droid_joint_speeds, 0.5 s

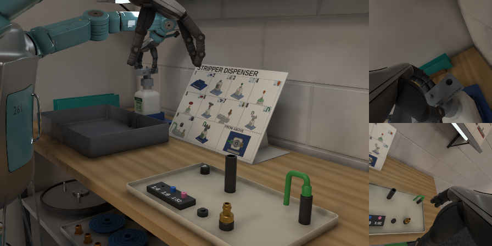R joints 122 61 -75 112 83 -94 50, 502 -280 334, 0 0 -100, 100 0 0, 96, tips 15 -12 123, 21 106 124, 4 106 125. L joints 128 50 -130 39 85 -115 125, 469 627 231, 0 0 -100, 84 -54 0, 46, tips 15 -16 125, 24 -77 125, 7 -77 126. Torso joints 230. Base. Camera 469 -975 381, 10 97 -23, 100 -10 1

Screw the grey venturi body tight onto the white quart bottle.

[0.00, 0.00, 0.00, 0.00, 0.00, 0.00, 0.00, 0.00, 0.000, 0.000, 0.000, 0.000, 0.000, 0.000, 0.000, 0.000, 0.000, -0.03, 0.00, 0.02, -0.02, 0.01, -0.01, 0.03, 0.61, 0.000, -0.010, 0.000, 0.000, 0.006, 0.000, 0.000, 0.009, 0.000, 0.000, 0.000, 0.000, 0.000]
